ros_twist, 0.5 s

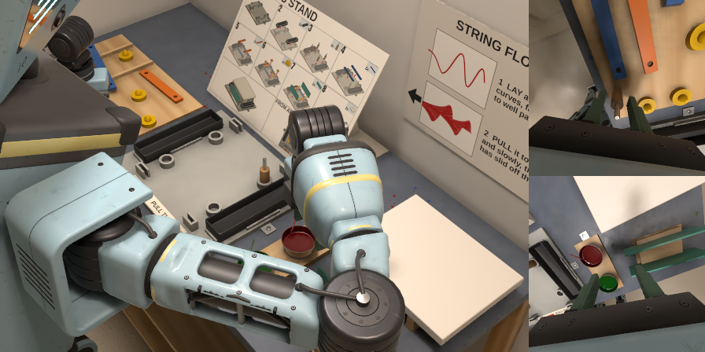R 394 -317 147, 0 0 -100, -33 -94 0, 62. L 356 293 46, 0 0 -100, 79 -61 0, 38. Base. Camera -193 -803 995, 51 51 -69, 71 -71 -1

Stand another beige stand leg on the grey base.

right_twist: {linear: {x: 0.000, y: 0.000, z: 0.000}, angular: {x: 0.00, y: 0.00, z: 0.00}}
right_gripper: {position: 0.062}
left_twist: {linear: {x: 0.000, y: 0.000, z: -0.015}, angular: {x: 0.00, y: 0.00, z: 0.00}}
left_gripper: {position: 0.010}
cmd_vel: {linear: {x: 0.000, y: 0.000}, angular: {z: 0.000}}
